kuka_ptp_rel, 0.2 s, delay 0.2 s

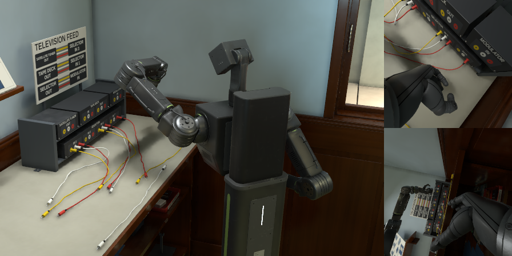R joints -49 10 7 126 131 -57 1, 245 -116 -5, 2 86 50, 98 8 -18, 81, tips 13 -11 103, 18 89 104, 4 90 105, -10 90 102, -23 87 86. L joints 125 26 -119 86 -82 70 7, 633 122 179, 71 -39 -58, 23 -66 72, 10, tips 14 -23 90, 14 -56 91, 5 -36 62, -9 -34 55, -18 -32 50. Torso joints 562. Base. Camera -1473 975 892, 83 -43 -36, -45 -89 3

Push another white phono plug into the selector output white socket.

R: PTP_REL {A1 -0.49, A2 -0.17, A3 0.06, A4 0.30, A5 0.04, A6 -0.26, A7 -0.36}
L: PTP_REL {A1 0.51, A2 0.47, A3 0.02, A4 0.99, A5 -0.15, A6 0.05, A7 0.50}
L: GRIP(10.7)
SET_base({forward -10.7, left 4.2, turn_left -0.02})
